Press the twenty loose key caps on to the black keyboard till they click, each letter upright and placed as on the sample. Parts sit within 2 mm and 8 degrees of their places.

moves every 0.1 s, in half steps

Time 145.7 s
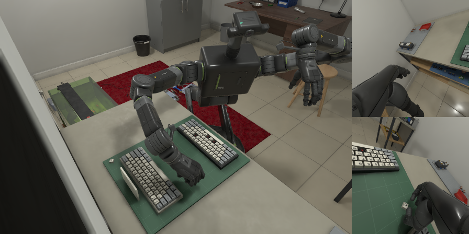C540 R511680369500600500597500475009t517530606i518564608m507544574r490540566l479539560e460628447 L621627431500600500486500599096t515512623i521394624m504394625r487393622l472396602e683605488

R502532503500502500500
R502536503
R500528503i500497500
R498516504t500503500i501495500
R498510504
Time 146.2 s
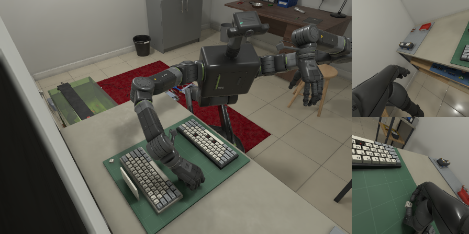C540 R512686369500600500597500474007t517531607i518561608m507544574r490540566l479539560e460630446 L621627431500600500486500599096t515512623i521394624m504394625r487393622l472396602e683605488

Rt500504500i500495500
Rt500502500i500498500
Rt500500499i500498499m500500499r500500499l500500499
R498500504500502500500m500500497r500500497l500500498
R498482511500510500500t501502498i501496498l501500497
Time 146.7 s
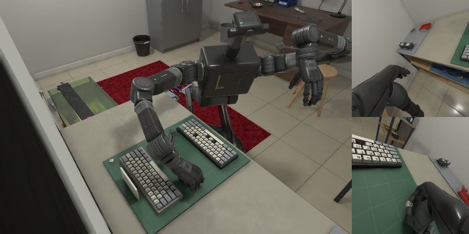C540 R512686369500600500597500474005t517532607i518559608m507544573r490540565l478539559e460630446 L621627431500600500486500599096t515512623i521394624m504394625r487393622l472396602e683605488

R499464526500524500500m500500497r500500497e491470514
R502454546500548500500t500503499m500500497l500501498e469450539
R504460565500568500500t499502499i500497499r500501498e460438560
R506474571500574500500l500501499
R506486568499570498500
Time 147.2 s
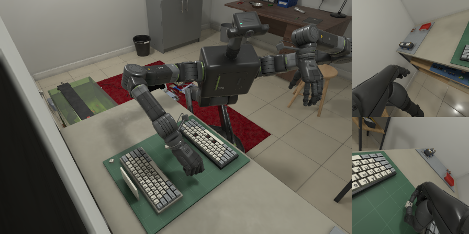C540 R513678379499600500579501439004t518532607i518559608m507544569r490541562l479540556e450620460 L621627432500600500486500599096t515512623i521394624m504394625r487393622l472396602e683606488

R507496565500568500500e493454533
R506500564502566499500e496474521
R506500564502568499500e499490508
R505504566502570499500e501510494
R506500568500578500500e507516480
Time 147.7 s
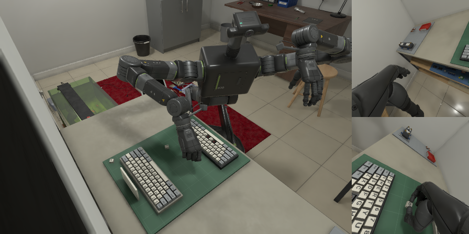C540 R515677395500600501535501406004t517532607i518559608m507544569r491541561l479540555e444618470 L621627431500600500486500599096t515512623i521394624m504394625r487393622l472396602e683606488

R507502575500586500500e521510461
R507502582500592500500e542490446
R509502584500592500500e564460436
R509502584501594502500e581440428
R509504584501592502500e594436426
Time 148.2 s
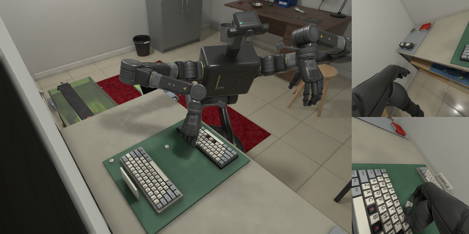C540 R518677413501600500464500407004t517532607i518559608m507544569r491541561l479540555e449616463 L621627431500600500486500599096t515512623i521394624m504394625r487393622l472396602e683606488

R508504580501586502500e600434434
R506508568503572500500e593448444
R502508549503552500500e576466457
R502506529503532500500e556480468
R498506514
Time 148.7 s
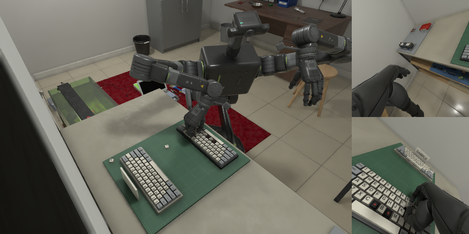C540 R520678427500600499422500438004t517532607i518559608m507544569r491541561l479540555e463607454 L621627431500600500486500599096t515512623i521394624m504394625r487393622l472396602e683605488

hold
hold
hold
R495508504498500494500
R495516504496498488500
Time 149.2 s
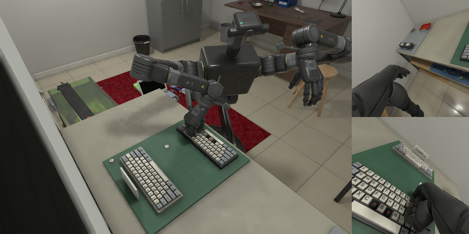C540 R520679428502600499420501439004t517532607i518559608m507544569r491541561l479540555e463607454 L621627431500600500486500599096t515512623i521394624m504394625r487393622l472396602e683605488

R494516505
R494510502498500494500
R497504502
Rt500501499
Ri500499500
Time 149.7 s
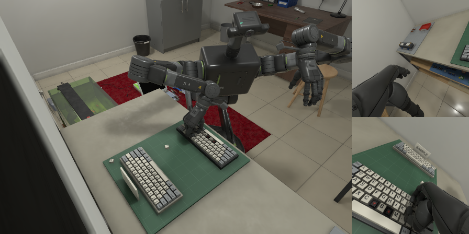C540 R520680428506600498421503439004t518532607i518559608m507544569r491541561l479540555e460609455 L621627431500600500486500599096t515512623i521394624m504394625r487393622l472396602e683606488

Rt500499500i500501500
Rt500498500i500502500
hold
Rt500499500i500502500m500500502r500500502l500500501
Rt500501500m500500504l500500502
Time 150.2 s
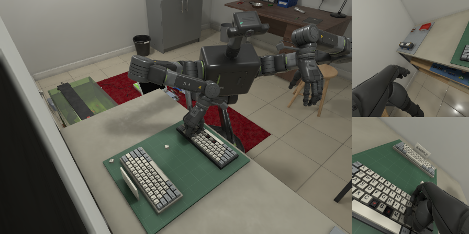C540 R520680428506600498421503439007t517531607i518562608m507544570r491541562l479540556e460609455 L621627431500600500486500599096t515512623i521394624m504394625r487393622l472396602e683606488

R497498502502500503500
R497494502502500506500m499500503r500500502l500500502
R497494502503500508500
R498496504503500508500t500503500i500496500r500500502l500499502
R497500502502500506500t500505500i500494500m500500501
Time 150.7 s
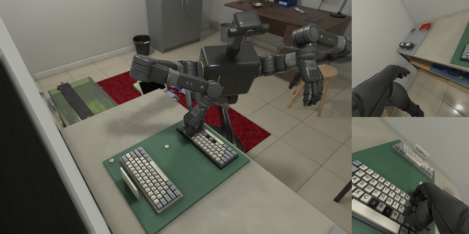C540 R520679428501600500421501439004t518533607i518560609m506543574r491541565l478540559e462608454 L621627431500600500486500599096t515512623i521394624m504394625r487393622l472396602e683606488

R497504502
Ri501494500
R497510502i501494499
R497518502t500501500i501495499
R497526502t500502500
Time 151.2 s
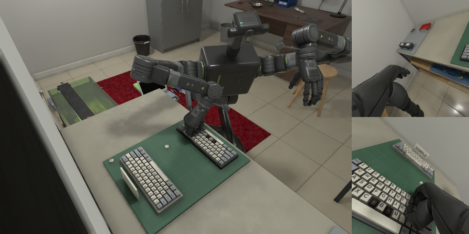C540 R519680428500600500421500439000t517537606i519552607m506543574r491541566l478539560e463608453 L621627431500600500486500599096t515512623i521394624m504394625r487393622l472396602e683605488

R497522502t500503500
Rt500503501
Rt500503501
Rt500503501
hold
R497510502t500493501i498510502
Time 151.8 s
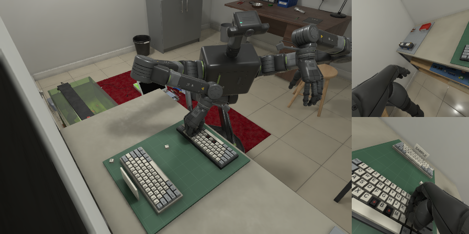C540 R519681428500600499421499439000t517539606i520552606m506543574r491541566l478539560e463608452 L621627432500600500486500599096t515512623i521394624m504394625r487393622l472396602e683606487

R497494502t500488501i497515501
R487484500503496500500t500486502i497517502
R472482493500492500500i498514502
R445488484499484498500t501499500i500501500e454512535
R411496472499474498500t500503500i500496500e418536565
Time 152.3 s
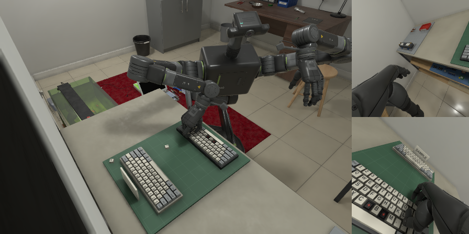C540 R515678427500600500424500435015t518526607i517569608m506544574r491541566l478539560e457610457 L621627431500600500486500599096t515512623i521394624m504394625r487393622l472396602e683605488

R384498460498464497500i501494500e389582592
R370500455498460497500t500502500e392614605
R365502452496460498500e411620611
R364502453497460500500
R366502453497460500500
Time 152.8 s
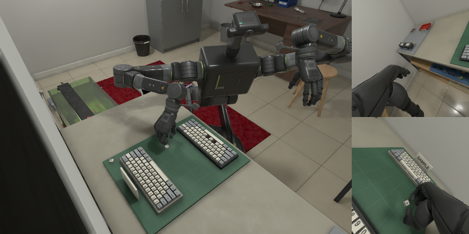C540 R487678416503600500447501415009t518530607i518564608m506543574r491541566l478539560e432637487 L621627431500600500486500599096t515512623i521394624m504394625r487393622l472396602e683606488

R365500452496458498500
R366502453498458497500
R364502453498458497500
R366502453498458497500
R367502450496458498500
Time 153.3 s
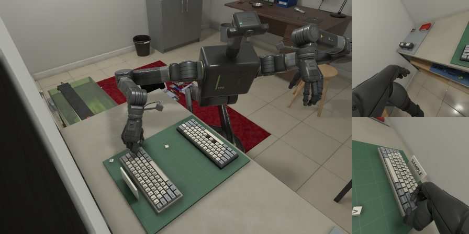C540 R455678405506600500479501402009t518530607i518564608m506543574r491541566l478539560e429650503 L621627431500600500486500599096t515512623i521394624m504394625r487393622l472396602e683606488

R372506454499460498500
R383508458499464498500
R407512467499472498500
R437512480497480500500
R464508489
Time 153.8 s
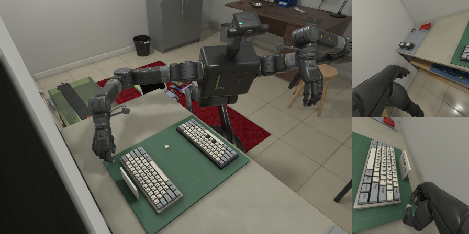C540 R431679396508600501505501400009t518530607i518564608m506543574r491541566l478539560e429646497 L621627431500600500486500599096t515512623i521394624m504394625r487393622l472396602e683606488

R483504498498496501500
hold
hold
R500518500
R500534500
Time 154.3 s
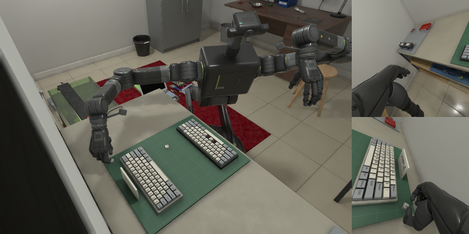C540 R429681395507600501507500400009t518530607i518564608m506543574r491541566l478539560e429645497 L621627431500600500486500599096t515512623i521394624m504394625r487393622l472396602e684606488

R500538500
R498530501i500497500
R498518501t500503500i501495500
R498512501i501495500
Rt500504500i501495500
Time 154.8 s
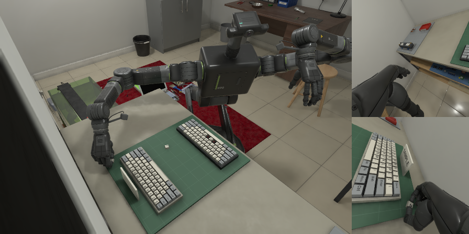C540 R430686395507600501507500400005t518532607i519559608m506543574r491541566l478539560e429646497 L621627431500600500486500599096t515512623i521394624m504394625r487393622l472396602e683606488

Rt500502500i500497500
Rt500501498i500497498m500500499l501500499
R500498503500498500500m500500497r499500497l501500498
R512474506500490500500l500500497
R531444511500480500500t500503499i500496499m500500497r500500497
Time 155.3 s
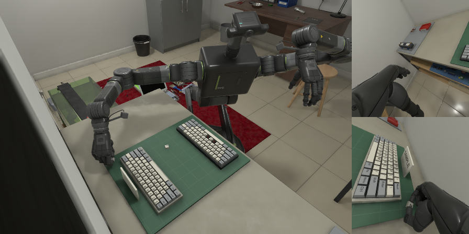C540 R431683395507600501511500401005t518532607i518559608m506544571r490540563l479539557e429646497 L621627431500600500486500599096t515512623i521394624m504394625r487393622l472396602e683606488

R569430521500460500500m500500497r500501498l500501498
R601434531500440500500
R621448536500428500500
R630462539500422500500
R630482539502420499500
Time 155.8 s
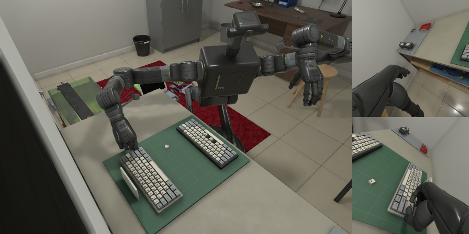C540 R457670402504600504558500419004t518532607i518559609m506544569r490541562l479540556e430644495 L621627431500600500486500599096t515512623i521394624m504394625r487393622l472396602e683606488

R631494541502420499500
R633502542500420497500e515458443
R634504541500420497500e522450436 Le506506505
R633504542502420499500
R630504542502422499500
